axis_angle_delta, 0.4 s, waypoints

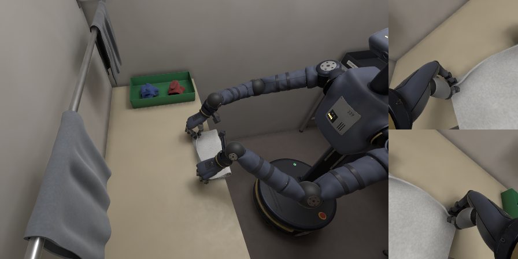R 712 -140 825, -5 9 -99, 100 5 -5, 0, tips 15 34 125, 21 49 125, 3 48 125, -12 47 121, -28 88 110. L 701 76 825, -5 -9 -99, -100 -5 6, 0, tips 16 -35 125, 21 -48 125, 9 -51 126, -13 -47 121, -28 -49 110. Base. Camera 814 494 1636, -10 -64 -76, -99 15 0

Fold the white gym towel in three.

right position: 0.4 0.0 0.4; rotation: -0.34 -0.83 -0.45 0.1; thumb: 0.5 3.9 -2.0; index: -0.3 -2.1 -1.1; middle: 0.2 -0.9 -0.5; ring: 0.0 0.0 0.0; little: 0.0 0.0 0.0
left position: 0.3 0.1 0.3; rotation: 0.28 -0.80 0.53 0.1; thumb: 0.4 -3.8 -2.0; index: -0.3 1.9 -0.9; middle: -0.4 1.2 -0.7; ring: 0.0 0.0 0.0; little: 0.0 0.0 0.0
base: 0.0 0.0 0.0
